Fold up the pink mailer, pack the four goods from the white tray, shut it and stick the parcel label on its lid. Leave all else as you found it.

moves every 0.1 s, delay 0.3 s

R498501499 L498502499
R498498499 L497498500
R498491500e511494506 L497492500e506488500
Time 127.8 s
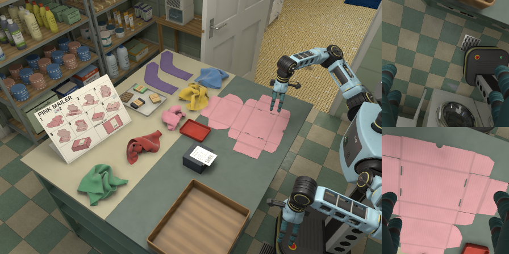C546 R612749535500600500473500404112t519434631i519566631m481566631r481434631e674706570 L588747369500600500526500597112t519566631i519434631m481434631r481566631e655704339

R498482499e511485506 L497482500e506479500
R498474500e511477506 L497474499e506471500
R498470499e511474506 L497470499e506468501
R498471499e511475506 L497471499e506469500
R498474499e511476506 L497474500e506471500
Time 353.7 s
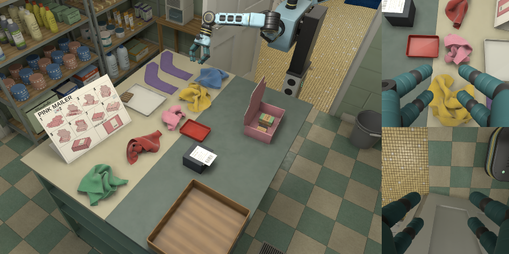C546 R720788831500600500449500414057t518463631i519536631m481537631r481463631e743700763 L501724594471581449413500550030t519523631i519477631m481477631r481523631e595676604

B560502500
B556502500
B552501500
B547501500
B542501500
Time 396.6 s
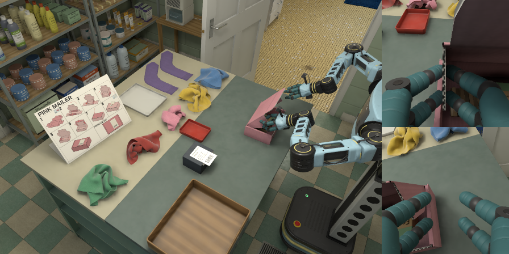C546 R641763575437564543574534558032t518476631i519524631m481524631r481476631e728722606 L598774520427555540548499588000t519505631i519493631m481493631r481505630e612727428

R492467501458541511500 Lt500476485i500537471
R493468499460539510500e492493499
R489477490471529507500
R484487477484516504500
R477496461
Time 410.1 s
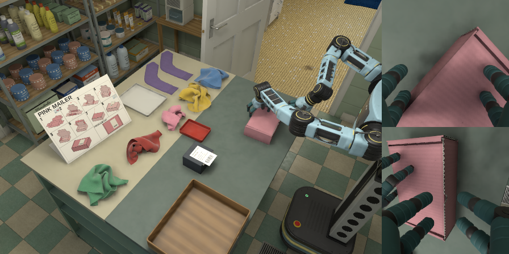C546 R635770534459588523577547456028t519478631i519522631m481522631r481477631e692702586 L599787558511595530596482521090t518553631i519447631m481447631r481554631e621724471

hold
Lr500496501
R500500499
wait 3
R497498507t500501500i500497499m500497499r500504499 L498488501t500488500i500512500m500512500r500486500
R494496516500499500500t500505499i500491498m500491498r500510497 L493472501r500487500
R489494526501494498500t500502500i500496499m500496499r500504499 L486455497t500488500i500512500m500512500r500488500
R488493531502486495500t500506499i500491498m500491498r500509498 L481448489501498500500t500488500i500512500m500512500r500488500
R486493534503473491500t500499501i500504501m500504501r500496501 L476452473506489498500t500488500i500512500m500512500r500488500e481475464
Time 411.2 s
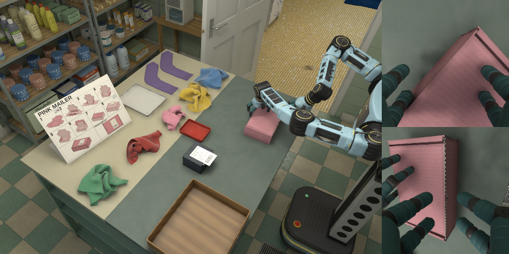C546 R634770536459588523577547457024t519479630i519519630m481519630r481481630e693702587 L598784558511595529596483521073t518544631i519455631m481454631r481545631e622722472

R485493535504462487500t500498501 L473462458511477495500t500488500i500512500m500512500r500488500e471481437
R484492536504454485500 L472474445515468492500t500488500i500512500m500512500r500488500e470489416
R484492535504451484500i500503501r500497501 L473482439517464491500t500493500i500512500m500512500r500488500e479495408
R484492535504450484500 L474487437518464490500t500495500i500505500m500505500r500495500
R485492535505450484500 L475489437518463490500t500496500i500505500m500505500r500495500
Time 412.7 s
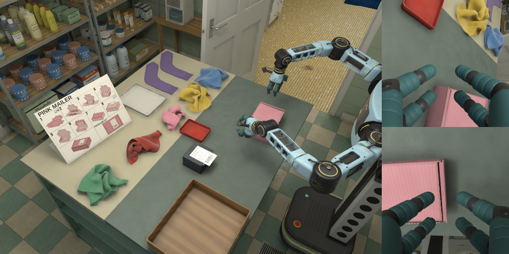C546 R618763573500600500550500587025t519480631i519521631m481521631r481479631e694705589 L562763494460562567504428569022t518519631i519481631m481481631r481519631e624718395

L470516446517463492500
L471516447517464492500
L474514453514470493500
L477511460510479496500
L483508470505488498500
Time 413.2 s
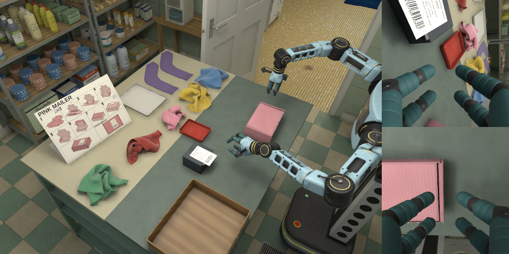C546 R618763573500600500549500587025t519480631i519521631m481521631r481479631e693706588 L550769473436553556468416543023t518519631i519481631m481481631r481519631e632721385

L488505478
L493503487
hold
hold
hold
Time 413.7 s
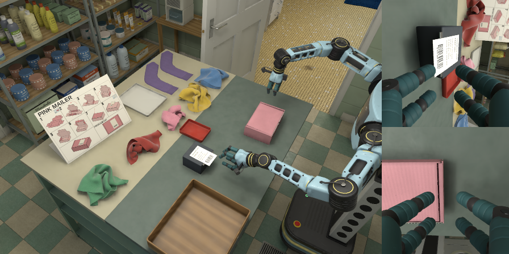C546 R618763573500600500549500587025t519480631i519521631m481521631r481479631e693706588 L542773460428551548457414528023t518519631i519481631m481481631r481519631e634721384

hold
hold
hold
R502499501 L502499501
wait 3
L496506505
L489514510e484503515
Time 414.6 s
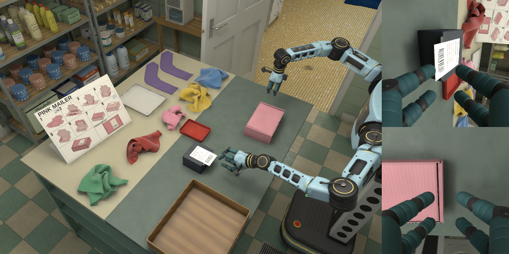C546 R618763573500600500549500587025t519480631i519521631m481521631r481479631e693705588 L542773460428551547457414528023t518519631i519481631m481481631r481519631e634721384

L482522515500499500500
R501500501 L477524518
L477522517
L480518515
L485512511
L490508509
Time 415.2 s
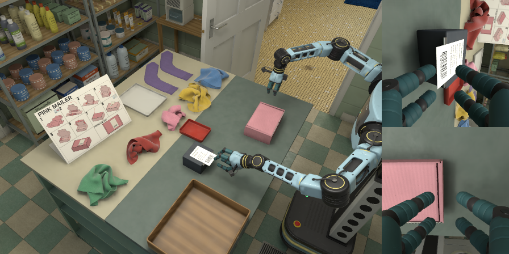C546 R618763573500600500549500587025t519480631i519521631m481521631r481479631e693705588 L535780465428551547457414528023t518519631i519481631m481481631r481519631e627724392

L495504506
hold
hold
L501499500t500495500i500505500m500505500r500495500
hold
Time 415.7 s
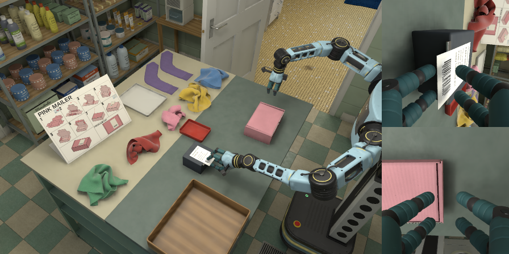C546 R618763573500600500549500587025t519480631i519521631m481521631r481479631e694705589 L529785469428551547457414528023t518519631i519481631m481481631r481519631e623727398

Lt500495500m500505500r500495500
Lt500495500i500505500m500505500r500495500
Lt500495500i500505500m500505500r500495500
Lt500495500i500505500m500505500r500495500
Lt500495500i500505500m500505500r500495500
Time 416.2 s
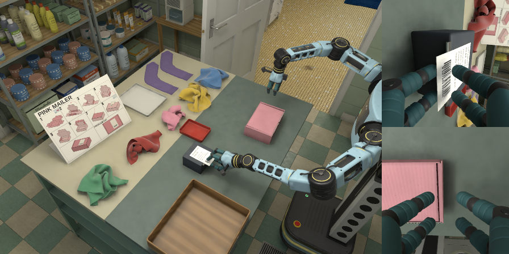C546 R618763573500600500549500587025t519480631i519521631m481521631r481479631e694705589 L529785469428551547457414528011t518513631i519486631m481486631r481514631e623727398

Lt500495500i500505500m500505500r500495500
Lt500496500i500505500m500505500r500495500
Lt500496498i500506497m500506497r500494497
Lt500486492i500521488m500521488r500480488
Lt500478486i500532477m500532477r500468477
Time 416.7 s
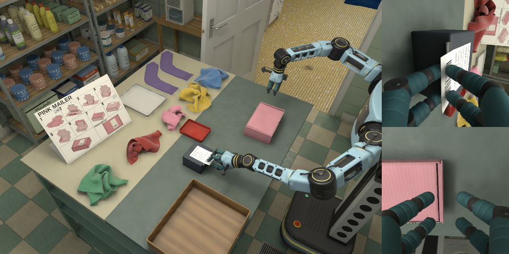C546 R618763573500600500549500587025t519480631i519521631m481521631r481479631e693705589 L529785469428551547457414528000t518507631i519491631m481492631r481508631e623727398

Lt500476484i500534474m500535473r500466474
hold
hold
L509486497
L516471495
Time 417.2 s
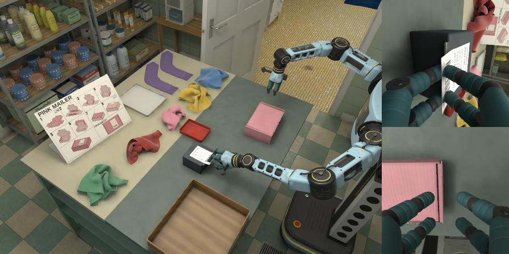C546 R618763573500600500549500587025t519480631i519521631m481521631r481479631e694705589 L529785469428551547457414528000t518505630i519494630m481494630r481505630e623727398

L525453496
L530444500
L530445506
L525453508
L517469507
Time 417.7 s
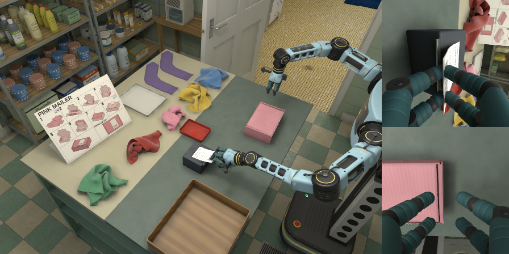C546 R618763573500600500549500587025t519480631i519521631m481521631r481479631e694705589 L533775468428551546457414528000t518504629i519494630m481495630r481505630e627722391

L509483504
hold
hold
hold
hold
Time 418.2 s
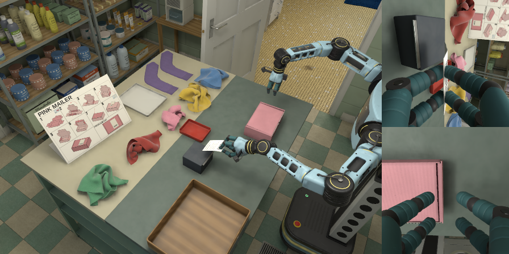C546 R618763573500600500549500587025t519480631i519521631m481521631r481479631e693706588 L541761470428551546457414528000t518504629i519494630m481495630r481505630e631719387

L512499511
L523500522t500479486
L536500535500499500500e491500509
L543500542e489499512
L547499546
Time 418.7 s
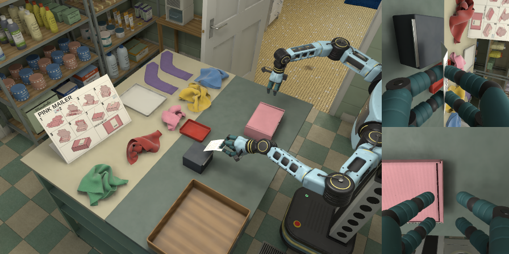C546 R618763573500600500549500587025t519480631i519521631m481521631r481479631e693705588 L543760471428551547457414528000t518504629i519494630m481495630r481505630e630720387

L548500547500499500500
L548500547501499501500
L548500547501498501500
L548500547e477503537
L548500547
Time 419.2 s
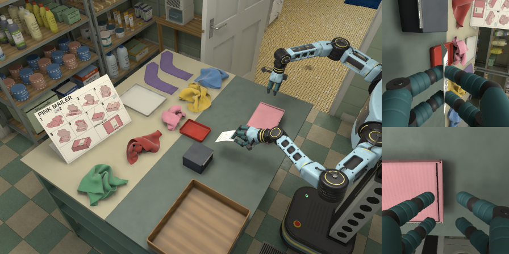C546 R618763573500600500549500587025t519480631i519521631m481521631r481479631e693705588 L560761489427551545457414527000t518504629i519494630m481495630r481505630e625720394

L547500547500499500500
L548501546500499500500
L548502546
L548503546500499500500e486508560
L548504547e490507564
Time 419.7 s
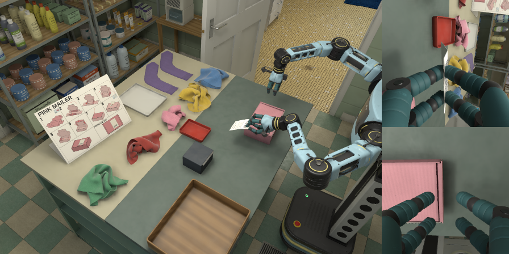C546 R618763574500600500549500587025t519480631i519521631m481521631r481479631e693705588 L579761509426550544457414526000t518504629i519494630m481495630r481505630e616722411

L548505547500499500500
L548506546e501504568
L547506545e505494567
L542506539e508482561
L535505533e510477552
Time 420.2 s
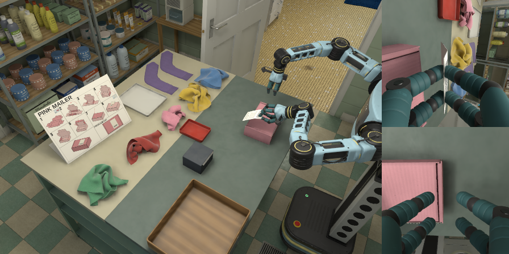C546 R618763574500600500549500587025t519480631i519521631m481521631r481479631e693706588 L599763529425551543456414525000t518504629i519494630m481495630r481505630e612726438

L526504524e511476542
L519503517500500500500e510480530
L512501509e506487517
Le504494509
hold
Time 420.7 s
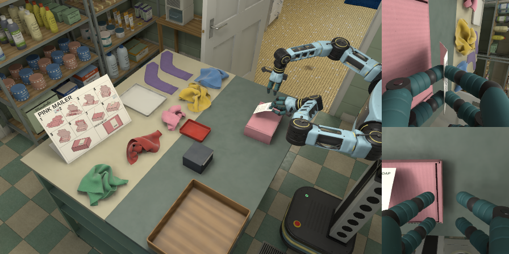C546 R618763574500600500549500587025t519480631i519521631m481521631r481479631e693706588 L614766544425550543457413525000t518504629i519494630m481495630r481505630e615718459

hold
hold
hold
hold
hold
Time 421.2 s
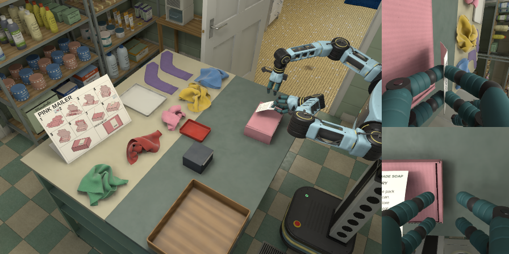C546 R618763574500600500549500587025t519480631i519521631m481521631r481479631e693706588 L616766546425550543456414525000t518504629i519495630m481495630r481505630e616716462

L500500498
L499500498
Lt500479487i500534473
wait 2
R496502492 L501508499
R490504485 L501516499e501503503
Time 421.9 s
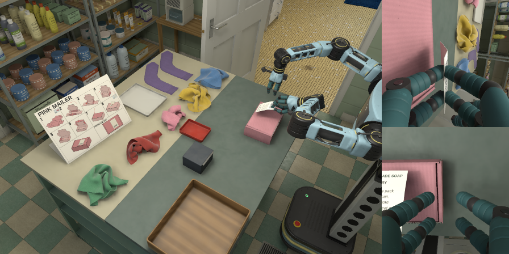C546 R618763574500600500549500587025t519480631i519521631m481521631r481479631e694706589 L615766545425550543456414525000t518504629i519495630m481495630r481505630e616716461

R484507477 L502521498e503501507
R480509472 L502520497e503499507
R479510469 L503518497e502502506
R479511469 L504516497e503505505
R480512470 L506515497
R481516471 L506514496
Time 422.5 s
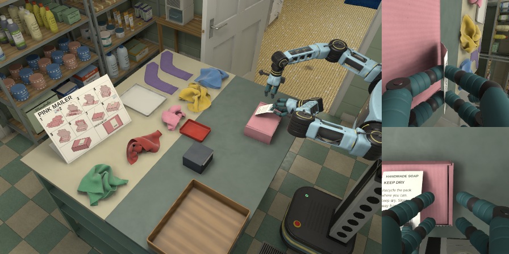C546 R612766567500600500549500587025t519480631i519521631m481521631r481479631e686707582 L616773545425550543456413525000t518504629i519495630m481495630r481505630e617717463

R484522475 L506512496
R487527480 L505510497
R492528487
R496525493
R499522497
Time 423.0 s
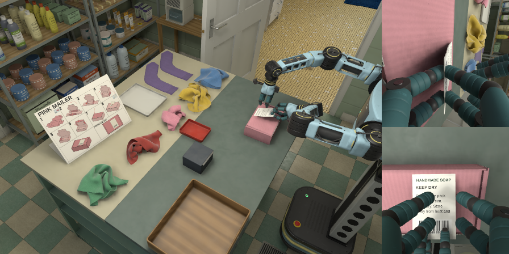C546 R604773555500600500549500587025t519480631i519521631m481521631r481479631e678712571 L617779544425550543456414525000t518504629i519495630m481495630r481505630e618720465

R501520499 L501500499
R501516499
R501513499 Lt500484491i500527482m500527481r500474483
R502508499 Lt500494497i500510495m500510495r500491495
Rm500500501 Lt500501500i500499500m500499500r500501500
